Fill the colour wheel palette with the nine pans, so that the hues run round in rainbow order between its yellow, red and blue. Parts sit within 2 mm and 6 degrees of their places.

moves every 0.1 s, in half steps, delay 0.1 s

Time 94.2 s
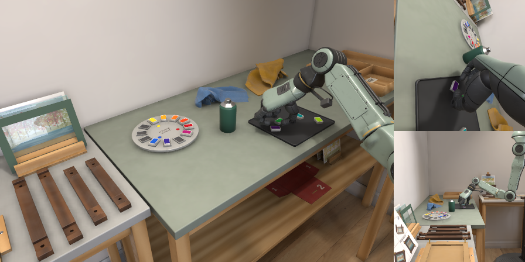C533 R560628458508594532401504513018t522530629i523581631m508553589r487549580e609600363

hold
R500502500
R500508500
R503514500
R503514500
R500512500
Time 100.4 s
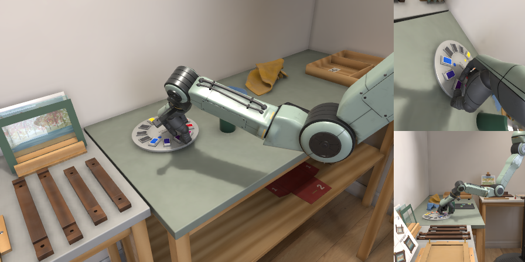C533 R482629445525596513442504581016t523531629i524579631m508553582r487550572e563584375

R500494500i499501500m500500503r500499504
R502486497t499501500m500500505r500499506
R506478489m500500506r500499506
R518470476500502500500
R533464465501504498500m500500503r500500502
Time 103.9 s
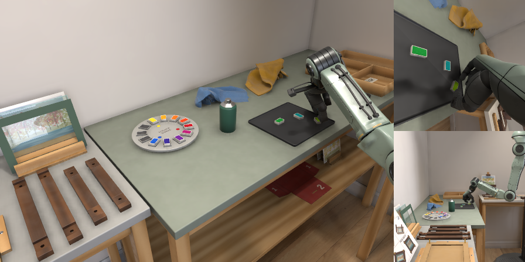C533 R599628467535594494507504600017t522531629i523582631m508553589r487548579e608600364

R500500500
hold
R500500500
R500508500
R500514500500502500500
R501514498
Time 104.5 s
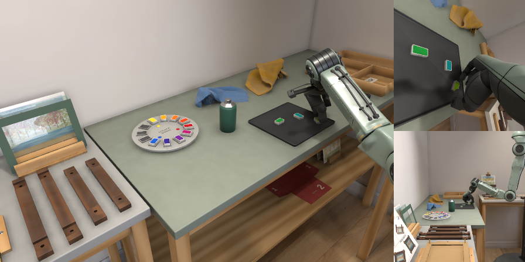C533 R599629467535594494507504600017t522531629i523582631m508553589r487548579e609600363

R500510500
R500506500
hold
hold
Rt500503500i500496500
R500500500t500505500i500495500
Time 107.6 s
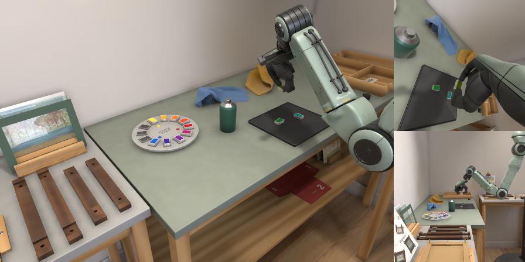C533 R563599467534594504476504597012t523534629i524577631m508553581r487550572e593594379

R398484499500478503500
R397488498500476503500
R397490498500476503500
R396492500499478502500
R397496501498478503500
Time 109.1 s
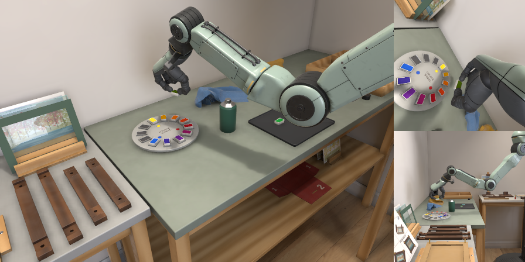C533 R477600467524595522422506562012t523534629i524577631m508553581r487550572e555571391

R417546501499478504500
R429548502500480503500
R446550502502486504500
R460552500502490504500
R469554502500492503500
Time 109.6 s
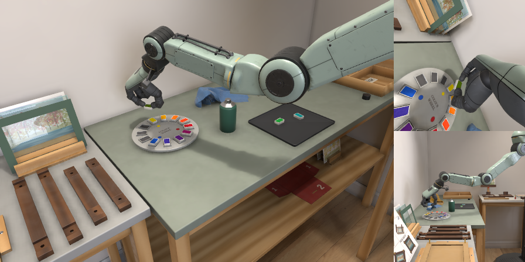C533 R456612467519595525412506547012t523534629i524577631m508553581r487550572e545559395

R479554502
R490552503
R499538502
R500518503500500503500
R503510502
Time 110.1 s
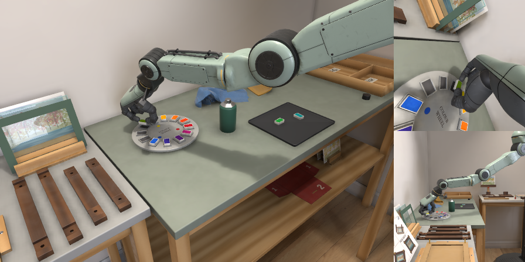C533 R450626467518595526410505544012t523534629i524577631m508553581r487550572e540551397

hold
hold
hold
R500506500
R502512501499502502500
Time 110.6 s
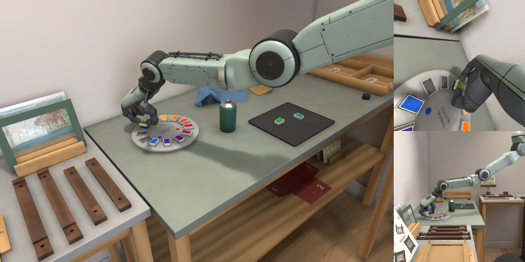C533 R451627467517595526410504544012t523534629i524577631m508553581r487550572e540551397

R502512501
R500508500t501501500i500497499
R500504500t500501500i500499500
R500500500t500499500i500501500
hold
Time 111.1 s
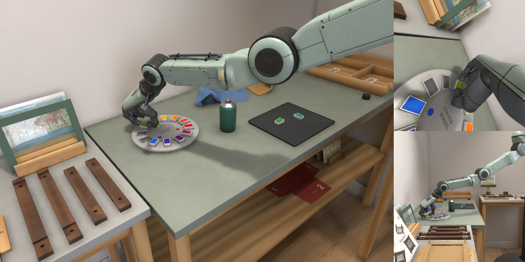C533 R451629467517595525411504545013t523534629i524577631m508553581r487550572e540550398

Rt500499500i500502500
Rt500498500i500502500
Rt500497500i500504500
Rt500498500
R500498500m500500501r500500501
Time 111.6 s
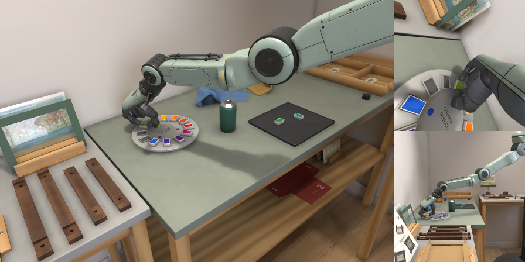C533 R451629467517595525411504545017t523531629i524581631m508553581r487550572e540550398

R499494502i499501500m500499504r500499504
R501486506t500501500i499500500m500499506r500498505
R504478511m500500506r500499505
R514470528500502500500m500500504r500499504
R528464543500504500500m500500503
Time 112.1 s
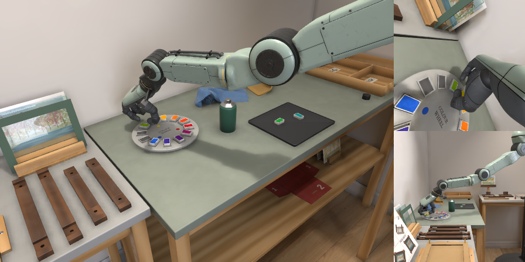C533 R451625469517595525411504545017t523531629i523582631m508552587r487549578e541551398

R551464555500508500500
R571468558501512498500
R584472555501514498500
R589478548501514498500
R593484542500514497500
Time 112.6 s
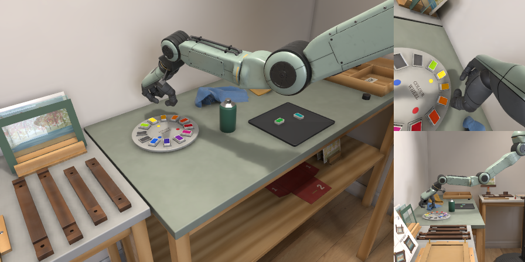C533 R469616484519595524415504553017t523531629i523582631m508552590r487548580e550559402

R597488537500516497500
R599490531501516498500
R601492525501516498500
R603494522501516498500
R603496519500514497500
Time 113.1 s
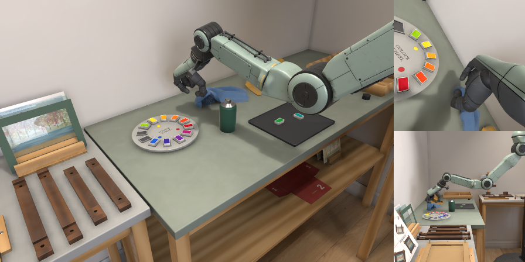C533 R496613492523595522424503565017t523531629i523582631m508552590r487548580e564571402

R602498514500514497500
R604500510502516497500
R607502507502516497500
R605502503500516497500
R604504500500516497500
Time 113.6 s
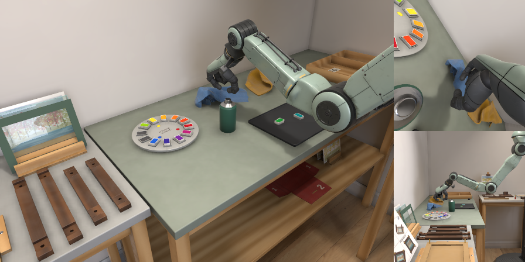C533 R525612495526594519433503575017t523531629i523582631m508552590r487548580e579582398

R602506496500516497500
R603508492500514497500
R603510489500514497500
R602512484500516497500
R600514477500516497500
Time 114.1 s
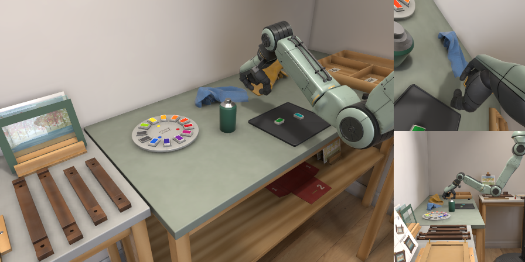C533 R554614493530594515445504583017t523531629i523582631m508552590r487548580e592589391

R599518471500516497500
R595524463500514497500
R585528456500512497500
R573532452500510497500
R551536455501506498500
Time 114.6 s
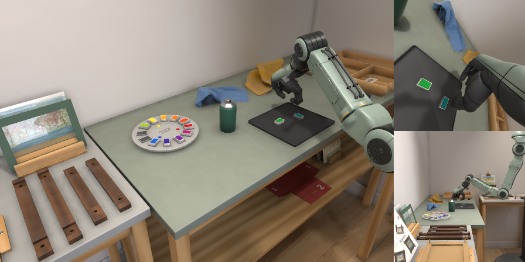C533 R579620483532594512456504590017t523531629i523582631m508552590r487548580e603596378

R529534464
R512526477
R504518491
R500510497
hold
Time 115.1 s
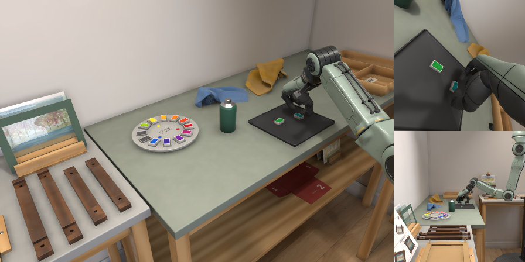C533 R585627476533594512457504590017t523531629i523582631m508552590r487548580e608599367

R500502500
hold
hold
hold
R500506500
R501514498
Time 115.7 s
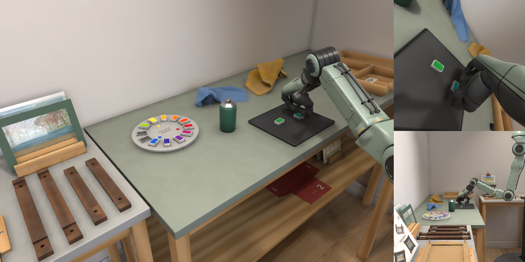C533 R585628476533594512457504590017t523531629i523582631m508552590r487548580e608599367

R501514498
R500510500
R500506500
R500504500
hold
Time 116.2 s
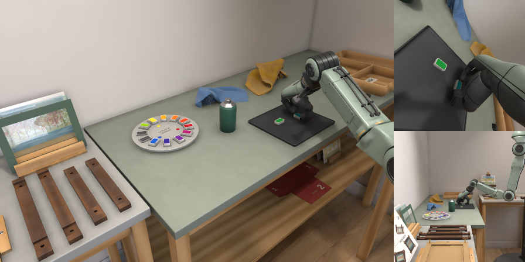C533 R585631476533594512457504590017t523531629i523582631m508552590r487548580e608600366

hold
Rt499501500i500498500
Rt500505500i501495500
hold
Ri501495500
Rt500498499i500499499
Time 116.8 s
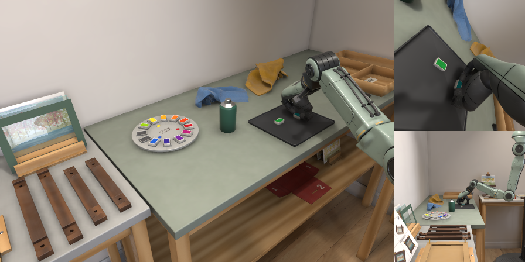C533 R585631476533594512457504590012t522534629i524578631m508552590r487548580e608600366

Rt500500498i500497498m500500498r500501498
Rm500499496r500500496
Rt500502499
Ri500498500m500500496r500500496
Rm500500497
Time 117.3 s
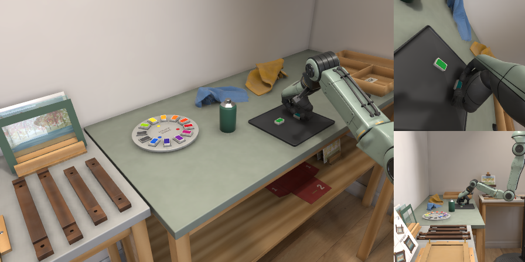C533 R585631476533594512457504590012t522534628i523578630m508551586r487548576e608600366

Rm500501497r500501498
hold
R500498500
R498494499
R499486494
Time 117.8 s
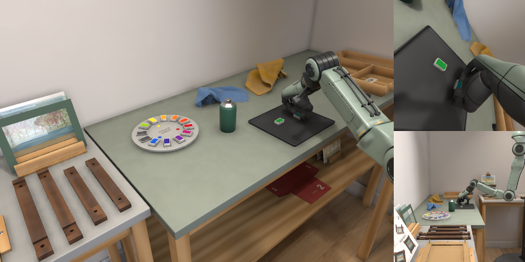C533 R585631476533594512457504590012t522534628i523578631m508553582r487549573e608600366

R498476489
R493462472498496499500
R481450456498490499500
R461448441500480500500
R443452433499468502500
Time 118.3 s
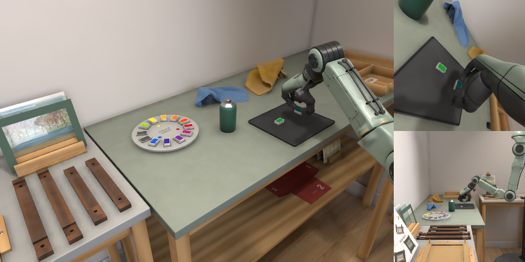C533 R582621469533594514452504588012t522534628i523578631m508553582r487549573e608600364

R429460432497464500500
R419468437497462500500
R412474444497462500500
R408478449496462502500t500501500r500500499
R403482453498462503500m500500499
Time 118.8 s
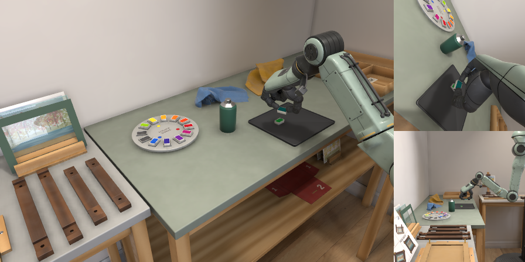C533 R561611452526594523426504567012t522534628i523578631m508553582r487549573e608600359

R402486457499462502500t500502500i501496499
R400490460497460500500
R398492466496460502500
R395494470498462503500
R396494472498462503500
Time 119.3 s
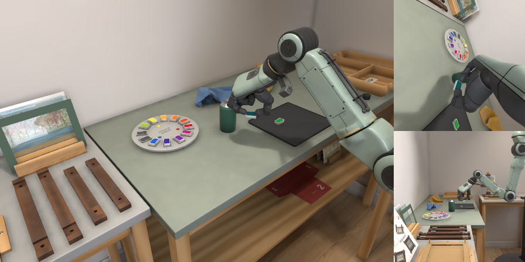C533 R534608442517594530407505536012t522533629i524577631m508553582r487549573e601599364

R395498477498462503500
R393500480499460502500
R392502484499460502500
R391504489496462502500
R393508493496462502500
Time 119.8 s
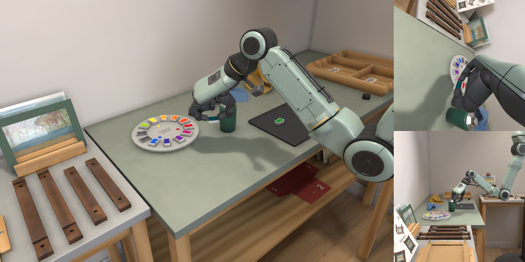C533 R504608436505594532400505501012t522533629i524577631m508553582r487549573e588595372

R392510497498460503500
R393514503499460502500
R395516507499462502500
R407520511498466503500
R421520516499470504500
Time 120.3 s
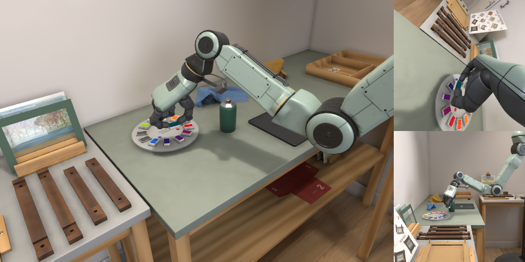C533 R475612437495595531406506465012t522533629i524577631m508553582r487549573e570585383

R430520520500474503500
R442522521499478502500
R449526525499482502500
R454528525500484503500
R460532527500490503500
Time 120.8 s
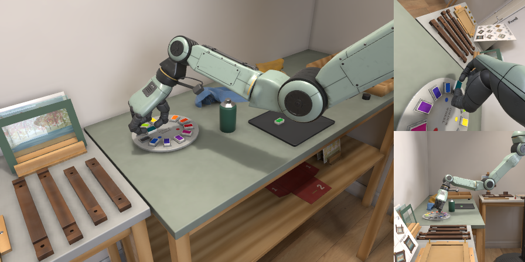C533 R458618442488595528416505446012t522533629i524577631m508553582r487549573e557571393

R471538529
R483532522
R493522512
R499512504
R500504500
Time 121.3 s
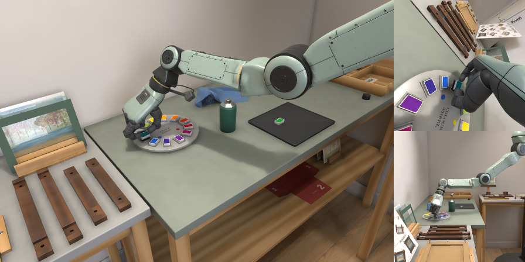C533 R453626448487595527418505444012t522533629i524577631m508553582r487549573e550560400

R500502500
hold
hold
hold
R499500502497498498500
R499502502492498494500
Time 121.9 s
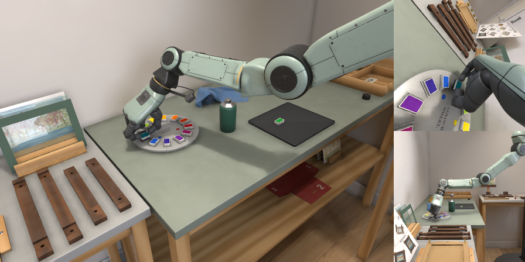C533 R453627448486595528417504444012t522533629i524577631m508553582r487549573e550560400

R499502502490500493500
R499502502490500493500
R497500500492500494500
R498498499494500495500
R500500500495500496500
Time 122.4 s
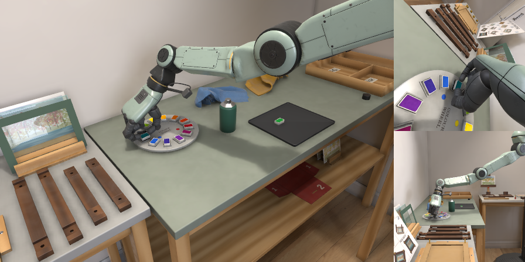C533 R452627448492598520418505443012t522533629i524577631m508553582r487549573e544547406

hold
hold
hold
hold
hold
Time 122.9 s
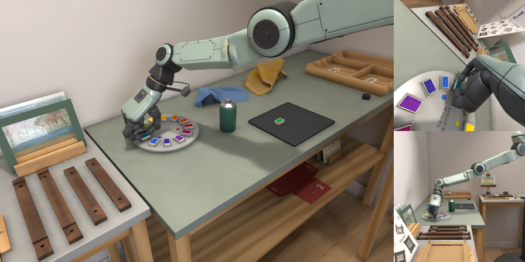C533 R452627448493598518418505443012t522533629i524577631m508553582r487549573e541539408

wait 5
R501500498
hold
R502500497
R502496497
hold
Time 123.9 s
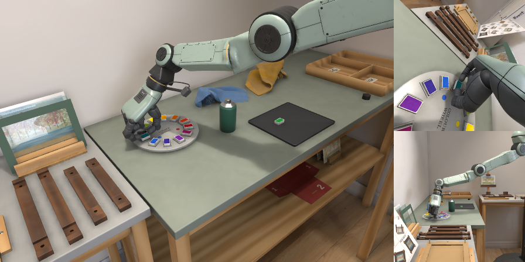C533 R453627447493598518418505443012t522533629i524577631m508553582r487549573e542543407

Rt500502499i500498499
Rt500501500i500499500
R500498500t500499500i500501500
hold
Rt500498500i500502500
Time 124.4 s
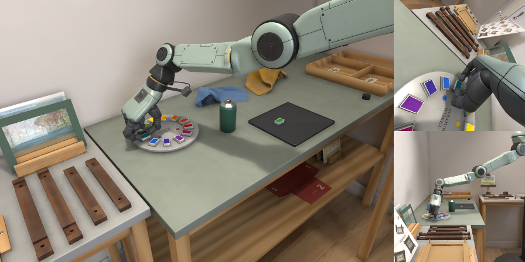C533 R453627447493598518418505443012t522533629i524577631m508553582r487549573e543545406

Rt500497500i499505500m500500503r500499503
Rt500498500i499504500m500500506r500499505
Rm500500506r500499505
R500498500m500500505r500500504
R500496500t500501499
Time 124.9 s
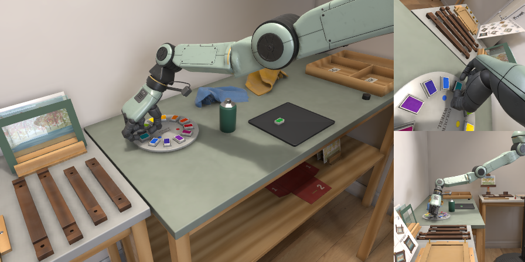C533 R453627447493598518418505443018t522530629i523582631m508552587r487548577e543545406

R500496500503500502500i500500499
R500494500506500505500
R501492498510500507500r500500501
R501486498513500510500
R501492498513502510500
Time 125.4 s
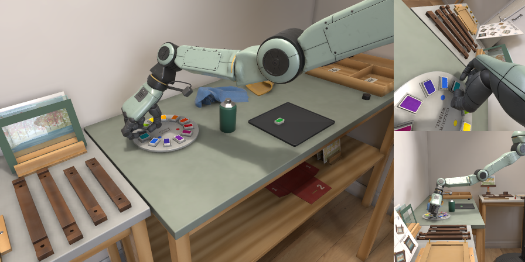C533 R453625447490597522418505443017t522531628i523582630m508552589r487548579e547554403

R500500500513502510500
R500506500510500507500
R500506500506500505500
R500504500
hold
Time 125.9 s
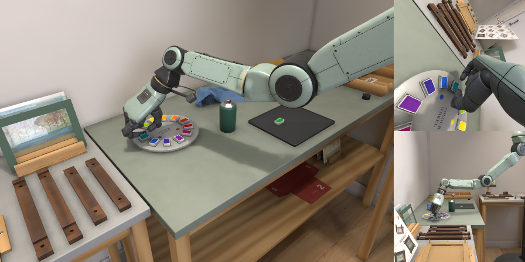C533 R452625447483593532417504444017t522531628i523582630m508552589r487548580e552565397

hold
R500510503
R499520504502498501500
R499520502
R500514500500500500500
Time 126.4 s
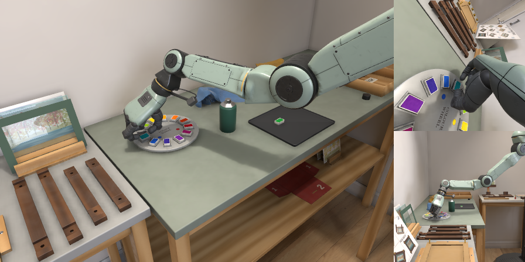C533 R452628448482593533418504443017t522531628i523582630m508552589r487548580e552564397

R500508500
hold
hold
Rt500501500i500499500
Rt500504500i501495500
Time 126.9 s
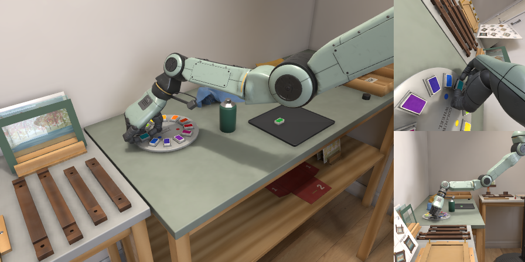C533 R452629448482593532418504444017t522531628i523582630m508552589r487548580e552564398

hold
Rt500504500i501495500
Rt500500499i500499499m500500499r500500499
Rt500501499i500498498m500500497r500500497
Rm500500496r500500496
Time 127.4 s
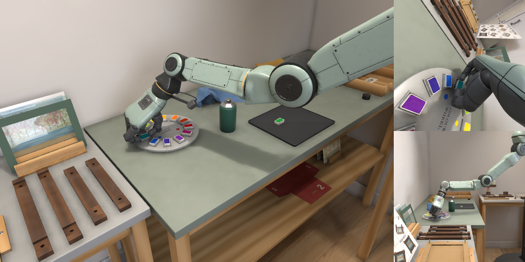C533 R452629448482593532418504444014t522533628i523579631m508552589r487548579e552564398

Rt500502500i500497499m500500496r500500496
Rm500500496r500500496
Rm500500497r500501497
R500502500m500500497
Rr500501498
R500500500
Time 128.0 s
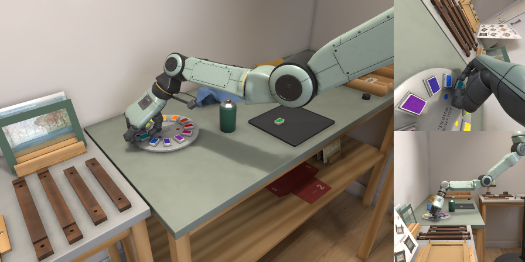C533 R452629448482593532418504444013t522533628i523579630m508552582r487549573e552564398

R500498500498500499500
R500498500497500498500
R499496502494500495500
R498492503487500490500
R498488503483502490500
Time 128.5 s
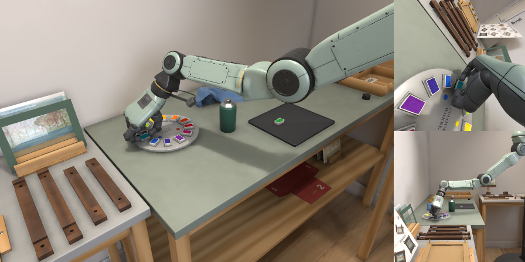C533 R452629448485595529418504443012t522533629i523578630m508552581r487550572e551562399

R498488503483502490500t500503499i500498500
R500492500486500489500
R500492500490500493500
R503494500494500495500e477426520
R503496500e488454513
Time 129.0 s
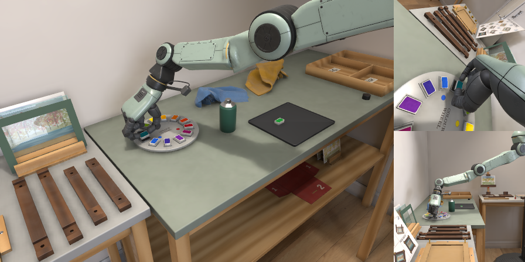C533 R453627448494598516417504444012t522534628i523578631m508552581r487550572e542541408

hold
hold
hold
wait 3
R501500498e498488503
Re495474504
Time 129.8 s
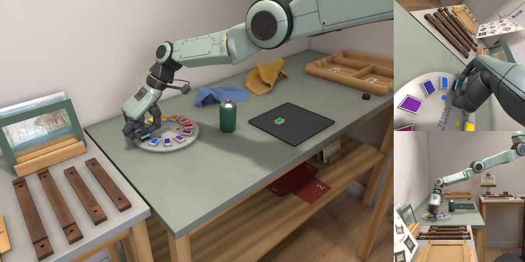C533 R453626448494599516418504444012t522534628i523578631m508552581r487550572e540536410

R501498498 B501500500
R502500497 B502500500
R501500498 B503500500
R501502498
hold
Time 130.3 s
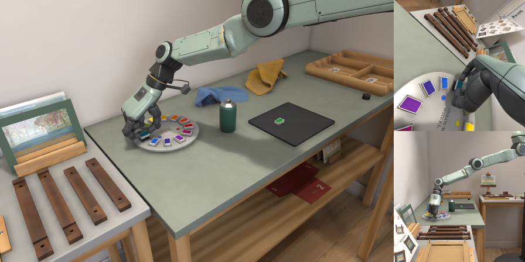C533 R453626448494599516418504444012t522534628i523578631m508552581r487550572e538530411

hold
Rt500502500i500497499
hold
hold
hold
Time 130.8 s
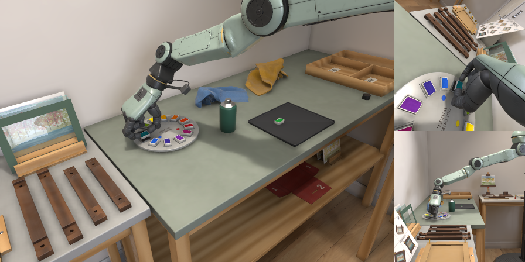C533 R453626448494599516418504444012t522534629i523577631m508552581r487550572e538529411

hold
R501498498
R501498496497500500500
R501498496496500499500
R502500494494500498500
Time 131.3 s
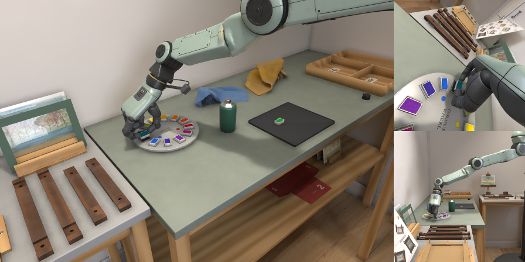C533 R453626447494599514418503443012t522534629i523577631m508552581r487550572e537529412

R503496492494500498500e511538496
R507496490492500497500e512536494
R507494490492500497500e512534494
R511496488492500497500e511538496
R512494487491500496500e514534491
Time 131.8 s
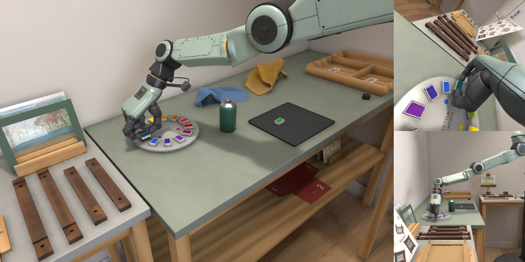C533 R454625444497600507418502443012t522534629i523577631m508552581r487550572e541540409

R516492485491500496500e516536492
R519490484491500496500e517538490
R522492484492500494500
R522492484492500494500
R522492484494498495500
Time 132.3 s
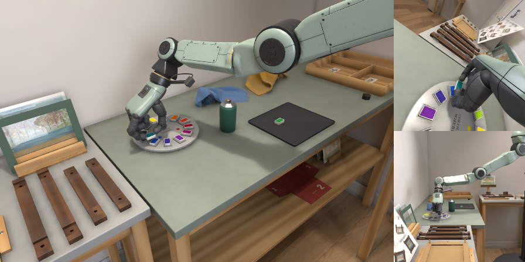C533 R459623440501600500418501443012t522534629i523577631m508552581r487550572e545548407

R524492485495498494500
R524492485495500494500
R520492487496500495500
R518496489496500495500
R514496491496500495500
